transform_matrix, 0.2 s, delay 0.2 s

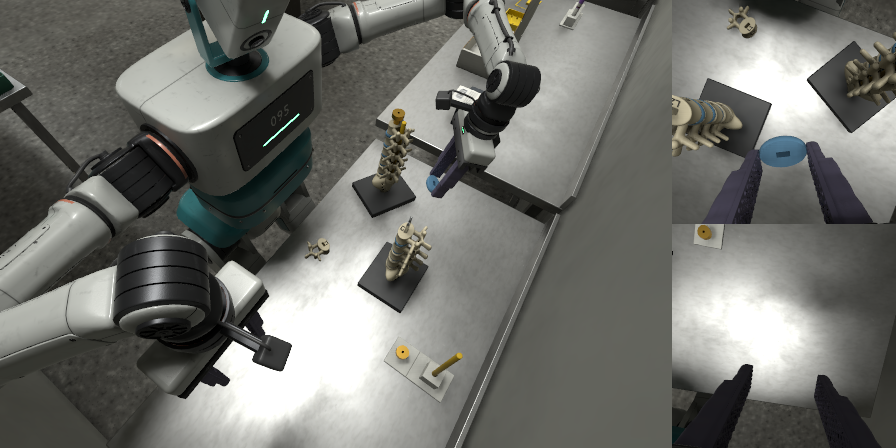R 340 -330 364, 0 0 -100, 2 -100 0, 62. L 416 185 266, -16 -10 -98, -51 86 0, 45. Base. Camera 495 -337 873, -28 43 -86, 82 58 2
right matrix: 1.000 0.022 -0.003 0.340 0.022 -1.000 0.001 -0.330 -0.003 -0.001 -1.000 0.364; gripper: 0.062
left matrix: -0.845 -0.511 -0.158 0.416 -0.502 0.860 -0.096 0.185 0.185 -0.002 -0.983 0.266; gripper: 0.045
base: 0.000 0.000 0.000

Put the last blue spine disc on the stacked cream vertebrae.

right matrix: 1.000 0.023 -0.002 0.340 0.023 -1.000 0.001 -0.329 -0.002 -0.001 -1.000 0.364
left matrix: -0.966 -0.187 0.178 0.379 -0.184 0.982 0.031 0.112 -0.181 -0.002 -0.984 0.321; gripper: 0.039
